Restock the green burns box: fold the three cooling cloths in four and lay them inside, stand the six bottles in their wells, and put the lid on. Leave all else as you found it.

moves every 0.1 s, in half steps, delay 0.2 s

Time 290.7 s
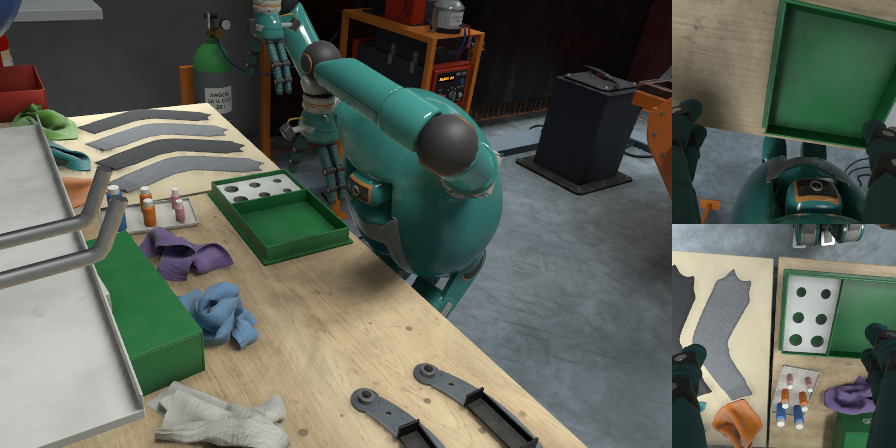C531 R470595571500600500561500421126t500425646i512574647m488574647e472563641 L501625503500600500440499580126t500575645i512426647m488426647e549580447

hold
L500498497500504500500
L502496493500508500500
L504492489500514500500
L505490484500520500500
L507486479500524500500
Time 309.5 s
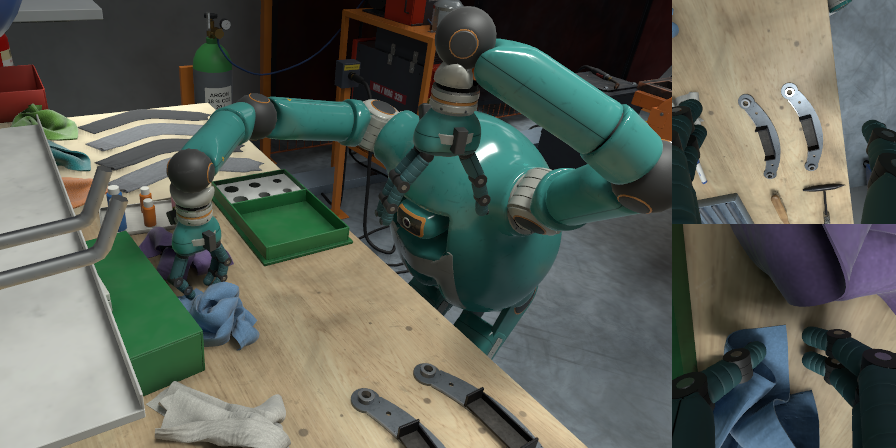C531 R452659457502600502567497574029t500477645i512523646m488523646e468604529 L543594424500600500598500521126t500575645i512426647m488426647e607572411

hold
R501506502
hold
R501506502498500501500t500498501
R500508500497500502500
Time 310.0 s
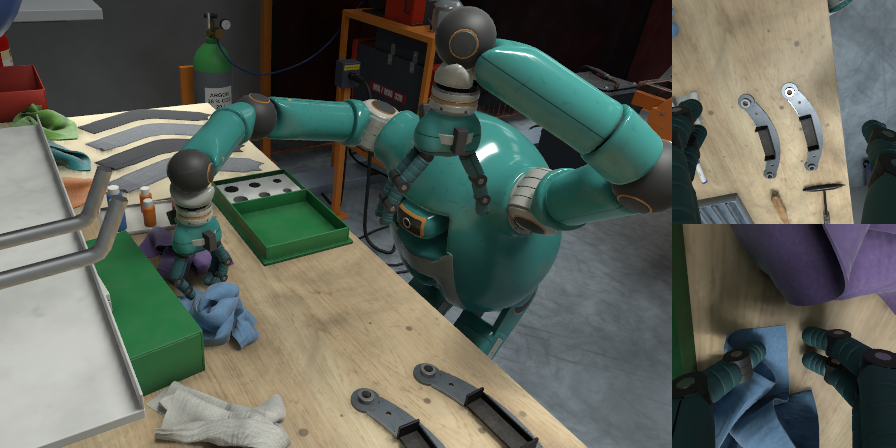C531 R452659457502600502567497574029t500476646i512523646m488523646e468604529 L543594424500600500598500521126t500575645i512426647m488426647e607572411

R500506500497500502500t500500501
Rt500503500i500498500m500498500
R500506500t500507498i500495499m500495499
Rt500504499i500498500m500498500
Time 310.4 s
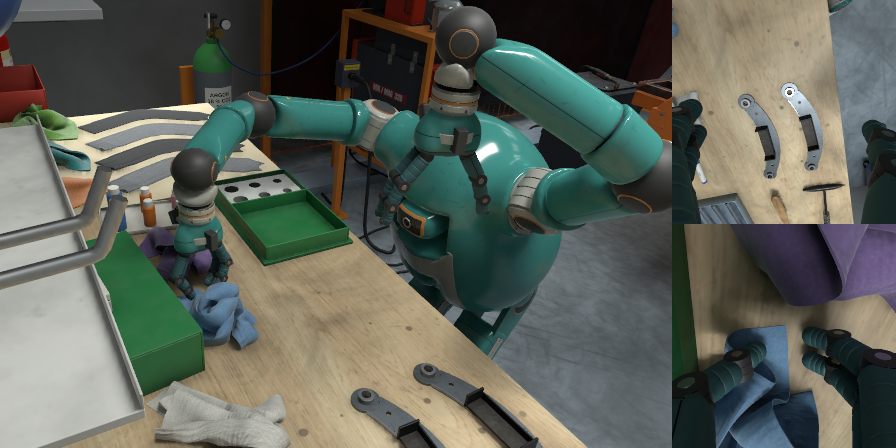C531 R452659457500600499568500574029t500477646i512523646m488523646e467604531 L543594424500600500598500521126t500575645i512426647m488426647e607572411

R501506502t500510497i500494499m500494499
R501506502t500501500i500499500m500499500
Rt500508497i500494498m500494498
Rt500512496i500489497m500489497
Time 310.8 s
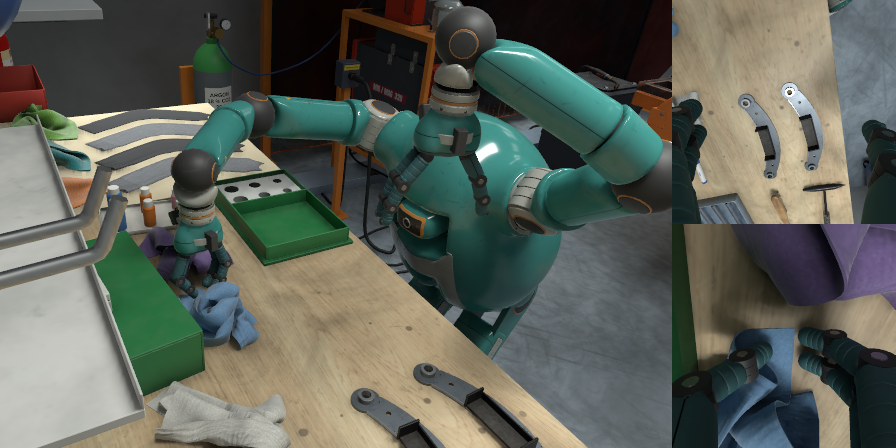C531 R452660457500600499567500574018t500484644i512519646m488518646e467604531 L543594424500600500598500521126t500575645i512426647m488426647e607572411

R500506500t500516494i500487496m500487496
Rt500510496i500491497m500491497
R500504500t500503499i500496499m500496499
Rt500499502i500499501m500499501
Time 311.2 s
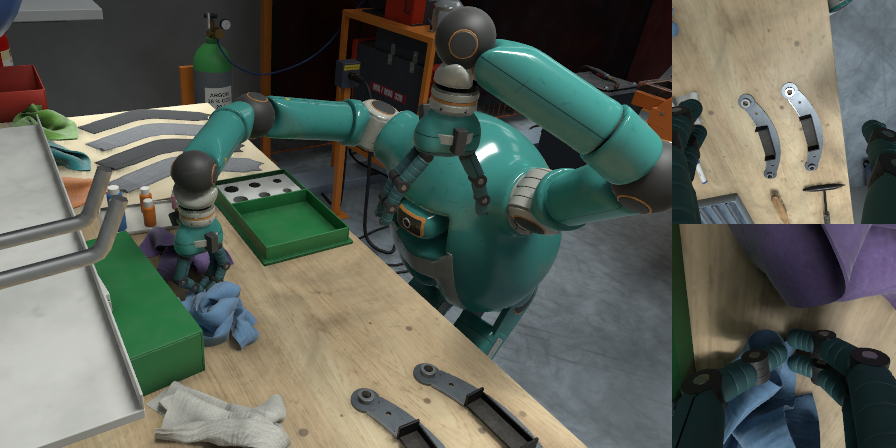C531 R452660457500600500567500574000t500496640i512509643m488509643e466604531 L543594424500600500598500521126t500575645i512426647m488426647e607572411

R500504500t500496503i500501502m500501502
R500506500t500495503i500502502m500503502
Rt500496503
Rt500496503i500503502
Rt500494503i500504502m500504502
Rt500492503i500504502m500505502
R500506500t500493503i500503502m500503502
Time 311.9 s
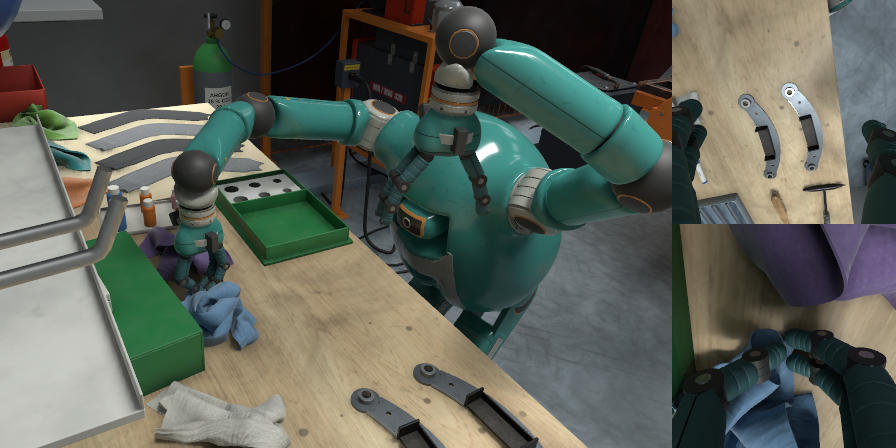C531 R452660457500600500567500574000t500493642i512509645m488510645e467604531 L543594424500600500598500521126t500575645i512426647m488426647e607572411

Rt500493503i500503502m500503502
Rt500494503i500503502m500503502
Rt500499501i500499500m500499500
R498506501t500508497i500493497m500493497
Rt500515493i500488495m500488495
hold
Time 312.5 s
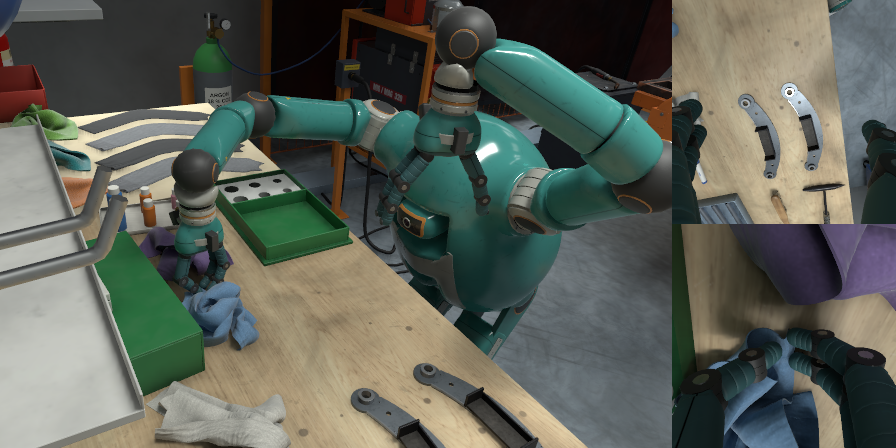C531 R452660457500600500567500574004t500490644i512511646m488511646e467604531 L543594424500600500598500521126t500575645i512426647m488426647e607572411

Rt500514493i500488495m500489495
R500504500
R500506500t500512494i500489496m500490496
Ri500490496
Rt500510495i500491496m500491496
Rm500491497
Rt500519489i500484492m500484492
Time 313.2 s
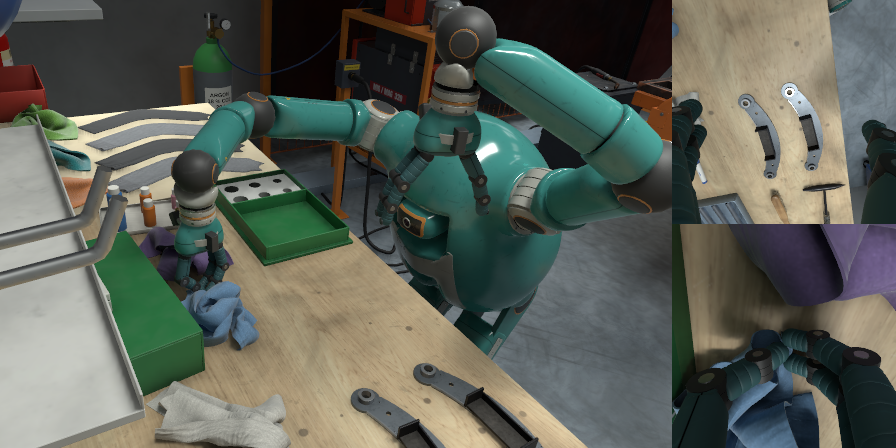C531 R452660457500600500567500574000t500496642i512506644m488506644e467604531 L543594424500600500598500521126t500575645i512426647m488426647e607572411

Rt500524484i500479489m500479489
Rt500525483
Ri500479489m500479489
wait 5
R498504501 L499500498500494500500t500499500i500501500m500501500
R498502501 L499502498500488500500
R500498500 L499502498500480500500t500494502i500504502m500504502
R500494500 L499504498500474500500t500497500i500503500m500503500
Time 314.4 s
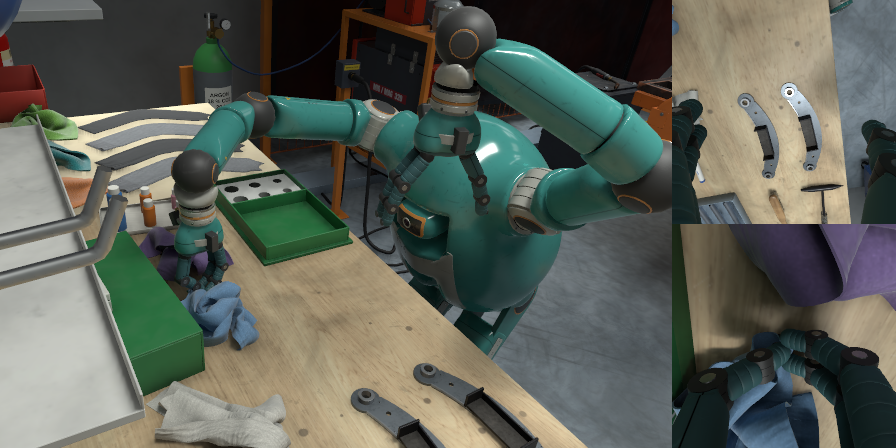C531 R452660457500600500567500574000t500496642i512505644m488505644e466604531 L543594424500600500597500525126t500574646i512427647m488427647e607572411

R500488500 L497504500500470500500t500491503i500507502m500507502
R501486502 L497504500500466500500t500499499i500501499m500501499
R501486502i500479488 L497506500500466500500t500496501i500502501m500502501
R500486503 L499506498500466500500t500487502i500510502m500510502
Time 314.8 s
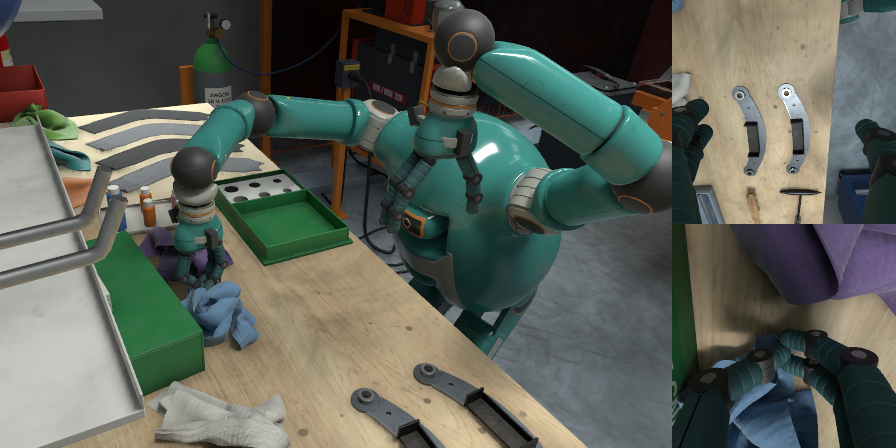C531 R452658457500600500567500574000t500497642i512505644m488504644e467603531 L542595423500600500590500543120t500569647i512432648m488432648e607572411

R500486503 L499506498500466500500t500499500i500499500m500499500e505494504
R501486502 L496506498500466500500t500491501i500507501m500507501
R502486503 L496508498500464500500t500505497i500496498m500496498
R502488503 L496508498500464500500t500502498i500499498m500499498
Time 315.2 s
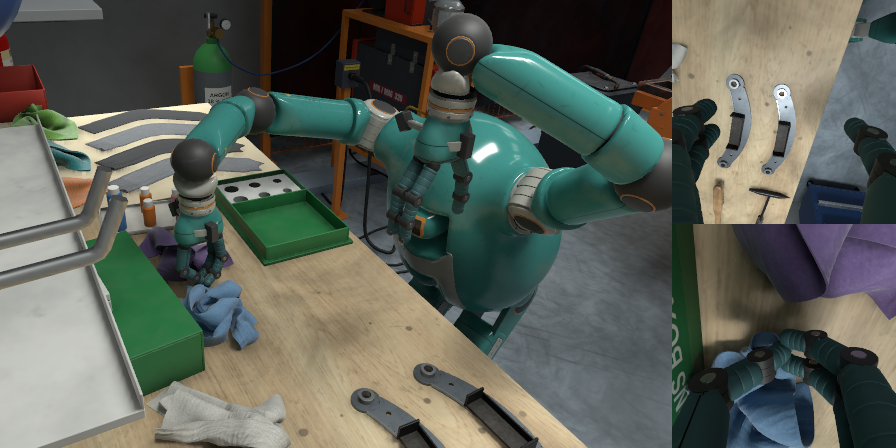C531 R452655458500600500567500574000t500497642i512505644m488504644e467602531 L542596423500600500576500565110t500562648i512435649m488435649e608571412

R501488502 L496508498500466500500i500499498m500499498
R503488500 L496508498500466500500t500499499i500501499m500501499e495506496
R502486503 L496508498500466500500i500503499m500503499e495506496
R502488503 L496508498500466500500t500496500i500504500m500504500
